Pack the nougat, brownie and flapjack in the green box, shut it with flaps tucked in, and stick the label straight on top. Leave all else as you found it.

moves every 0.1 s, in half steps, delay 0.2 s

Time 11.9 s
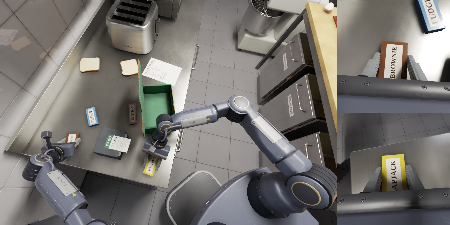C565 R496691264476572435406500534046e586641318 L402691296497580560600500506054e465634212

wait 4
L506498497
hold
L506498497
hold
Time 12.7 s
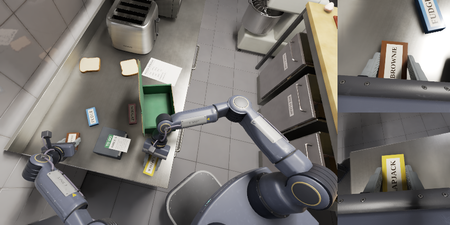C565 R495691264476572435406500534046e586641318 L402691296497580560600500506054e465634212

hold
R515486495 L504476499
R529468493 L506452499498500500500
R542448495500502502500 L519426495496494501500
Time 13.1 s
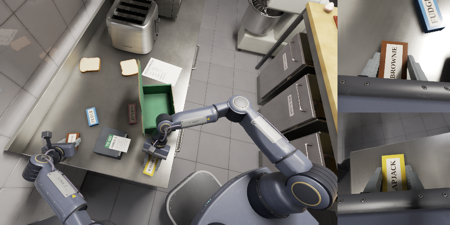C565 R495691264476572435406500534046e586641318 L402691296497580560600500506054e465634211

R545438504500506500500 L536416487493488497500
R535442536502518498500 L557422478491480494500
R523454571503530495500 L571436475489474494500
R516460593503536495500 L586446470489472494500
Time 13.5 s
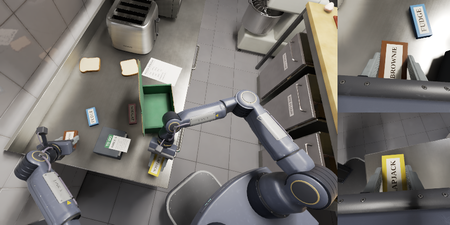C565 R504680265474572436407500538046e596633324 L407676295494582557599498512054e461620199

R515458607503542493500 L602448466489468494500
R514458615505544493500 L609454462489464496500
R516458621505546493500 L615460459489462498500
R508462625505548495500 L621466460490462500500
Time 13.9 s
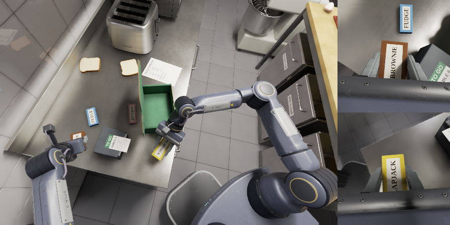C565 R507671286460575448422503563046e609623327 L426664288485587547594497535054e465598187

R498470624505548495500 L621472462490464502500
R483478623507548493500 L620478466492464503500
R470486625507548493500 L624480468495462505500
R461492621507546493500 L625484472497462507500
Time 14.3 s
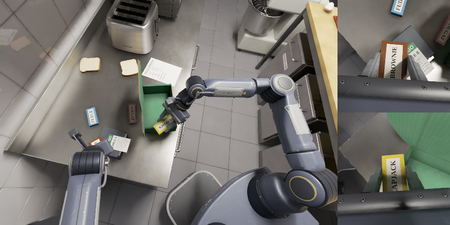C565 R507665309450579464445503583046e615617328 L447659280474589537583500556054e473581185

R457498613505544495500 L622488478497464509500e538464544
R460498596505538495500 L623490486500462510500e529480562
R473500568503528495500 L623492494502462512500
R484498537504516497500 L623494507504462511500
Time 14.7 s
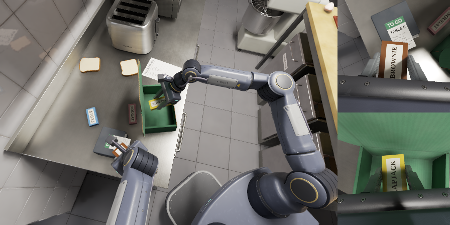C565 R499663336445582486477502597046e608612326 L473655274460588526564506577054e485567191

R495500515 L622496521508462513500
R500500502 L612496537511462516500
L601496555515466518500e557532636
L580496561515472514500
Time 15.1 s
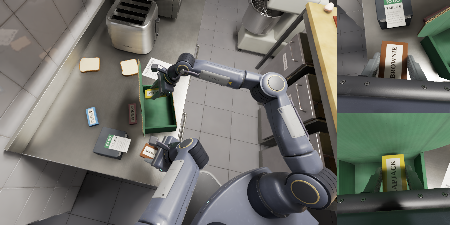C565 R495663346446584494490500600046e602611324 L499654276446583516539508592054e492566211

L553496549512480510500
L530496531509490506500
hold
hold
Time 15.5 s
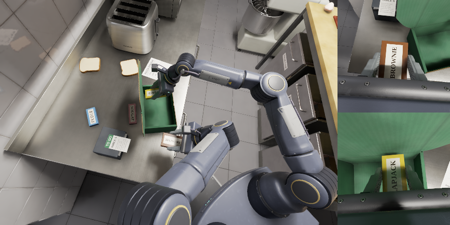C565 R495663346446584495490500600046e602611324 L516654287435575510518502598054e504572235

L499500496500500500500
hold
hold
L500498498
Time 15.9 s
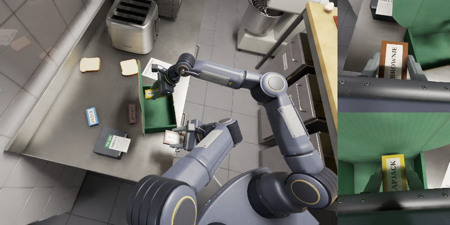C565 R495663346446584495490500600046e602611324 L518654289434574511517500599054e505572237

R499498496
L496498499
R499498496
R499498496
hold
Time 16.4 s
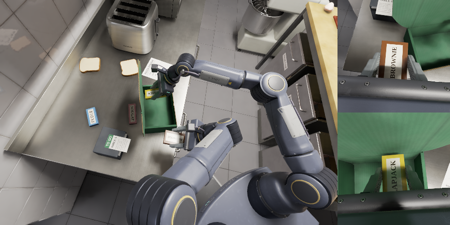C565 R495663346446584495490500600046e602611324 L517653289434574511517500599054e505572237

hold
R502500498
R499516496
R499534496
R500550498
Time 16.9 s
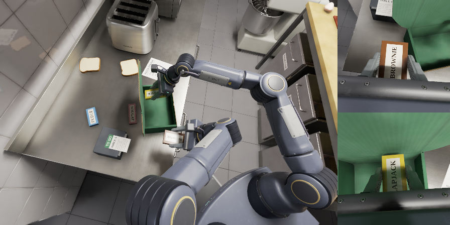C565 R495664345446584495490500599046e601612324 L517653289434574511517500599054e505572237

R500560500
R502566498
R502564498
R502552498
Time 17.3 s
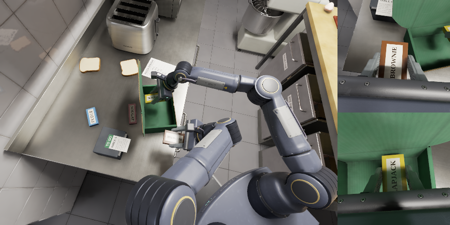C565 R495675345446584494490500599046e601617325 L517653289434574511517500599054e505572237

R502540498
R502530498
R504522497
R504518499
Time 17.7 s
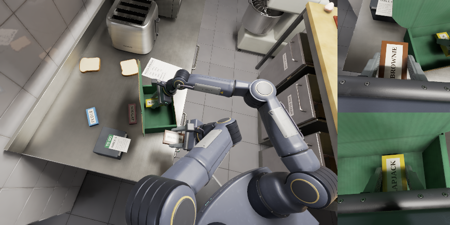C565 R495686345446584494490500599046e601623325 L517653289434574511517500599054e505572237

R504516499500500500512
R502512498
L500500498
hold
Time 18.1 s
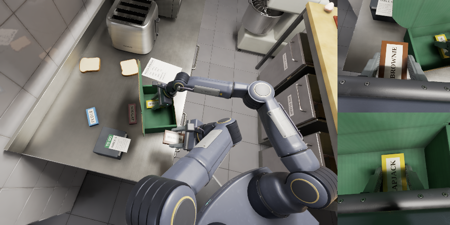C565 R495691345446584494490500600052e601626325 L517653289434574511517500599054e505572237

hold
hold
R504480497
R508460499
R516440499
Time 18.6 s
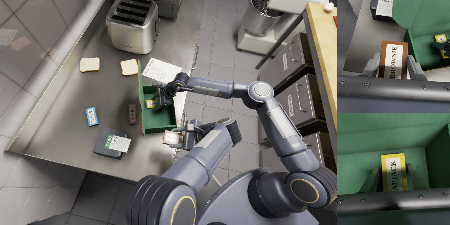C565 R495691345446584494490500600058e601626325 L517654289434574511517500599054e505572237

R524428500
R535420500500502500500
R545416500500504502500
R565424499501516504500
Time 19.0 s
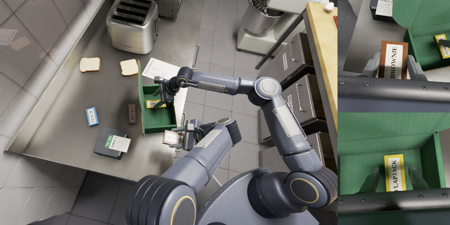C565 R499677346446584495490500600058e607616326 L517654289434574511517500599054e505572237

R586438495501528506500 L498498500
R598450493501536508500 L492502512500496498500
R604454492502542510500 L483508529501492496500
R604458490502542510500 L469516554501488492500
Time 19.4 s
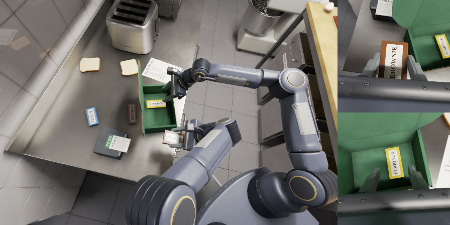C565 R512664346443582502502499600058e621606327 L517654289434574511517500599054e505572237

R606460489502542510500 L457520577500484490500
R600462490502540510500 L451524588500482490500e496558543
R592464490501538508500e556420427 L449524592500482490500e500566547
R572472491501530506500 L451524590500482490500
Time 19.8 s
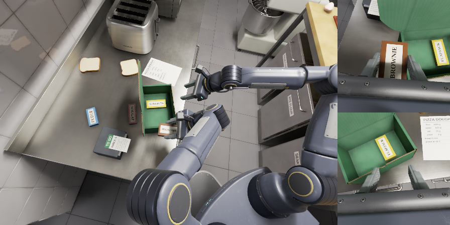C565 R538653344441577524537499593058e647580312 L509658303438578504506500600054e504582244

R548482494501520504500 L454522583502484489500
R522490496 L465518563503488491500
L475510543501492496500
R499498496500500500500 L487502521502496498500
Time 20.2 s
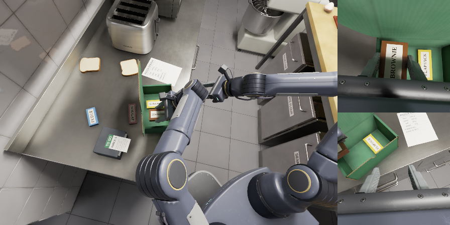C565 R551648343443574536553500585058e652571303 L500662320444582496494501600054e506592252

hold
L500498498
hold
L502502498
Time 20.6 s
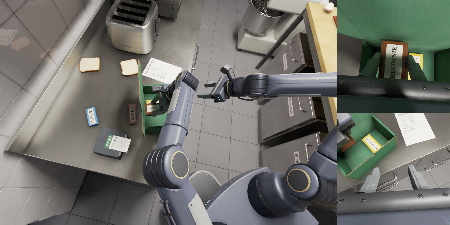C565 R552648343444574536554500584058e652570302 L496664326446584494490500599054e508597256

R500498498 L502514500
L502530500
L502548500
L502556498
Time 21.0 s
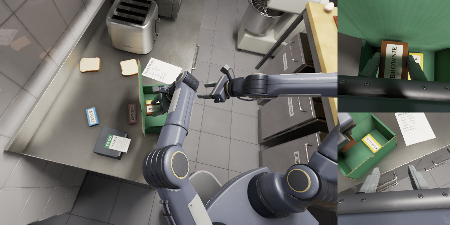C565 R552648343444574536554500584058e652570302 L497665327446584494490500600054e508598256

L500562498
L499560496
L499552496
L500544498
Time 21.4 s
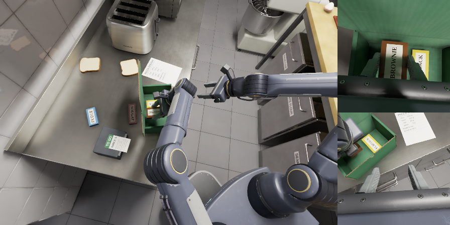C565 R552648343444574536554500584058e652570302 L497677327446584494490500599054e508604258

L500532498
L502522498
L502516498
L502516498500500500511
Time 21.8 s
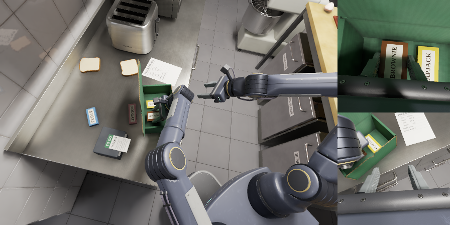C565 R552648343444574536554500584058e652570302 L497688327446584494490500599054e509610260

hold
hold
hold
hold
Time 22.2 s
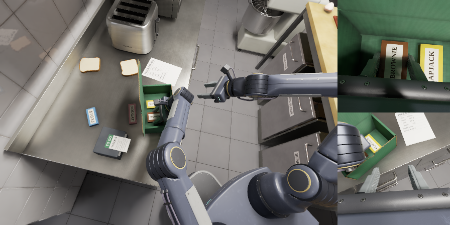C565 R552648343444574536554500584058e652570302 L497690327446584494490500599054e509611260

hold
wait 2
L502482498
L506460497
L516436499
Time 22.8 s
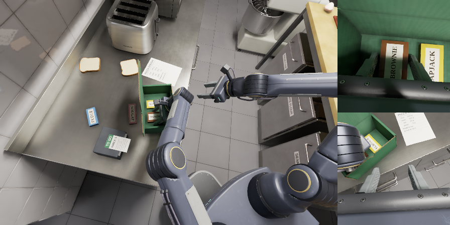C565 R552648343444574536554500584058e652570302 L497691327446584494490500600065e509612260

L526424497
L532414496500502500500
L535408492500506500509
L527404471499518496500
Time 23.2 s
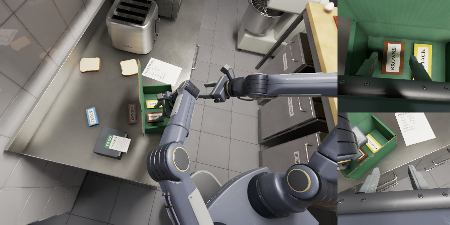C565 R552648343444574536554500584058e652570302 L501677327446584495490500600065e510605259

L517402446499532492500
L504406430498540490500
L493410426498544490500
L480412424498546488500e433432388
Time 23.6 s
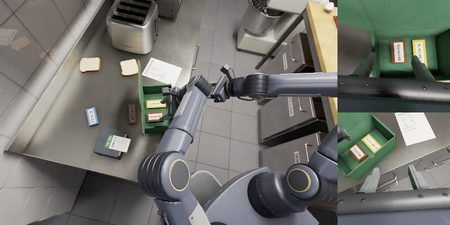C565 R552648343444574536554500584058e652570302 L507656320449586503507501600074e506589251

L468418424498546488500e438444379
L452426427500546490500e445454372
L437434432502548489500
L418450439503548491500
